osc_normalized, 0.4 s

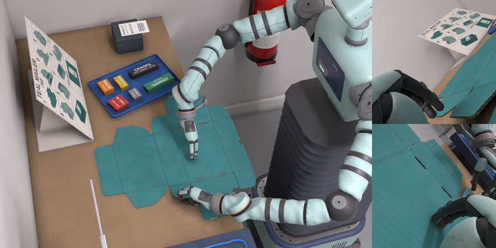R 561 -19 814, 5 0 -100, 8 100 1, 72, tips 13 -3 104, 17 82 105, 3 82 105. L 642 195 835, 46 -35 -82, -66 49 -58, 20, tips 13 -23 105, 18 -56 105, 3 -56 105. Base. Camera 921 1069 2307, -19 -61 -77, -96 28 2

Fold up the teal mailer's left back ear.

[0.000, 0.000, 0.000, 0.000, 0.000, 0.000, -0.84, 0.000, 0.000, 0.000, 0.000, 0.000, 0.000, 0.000, 0.000, 0.000, -0.001, -0.005, -0.004, 0.000, 0.000, 0.000, 0.50, 0.000, 0.000, 0.000, 0.000, 0.000, 0.000, 0.000, 0.000, 0.000, 0.000, 0.000, 0.000]
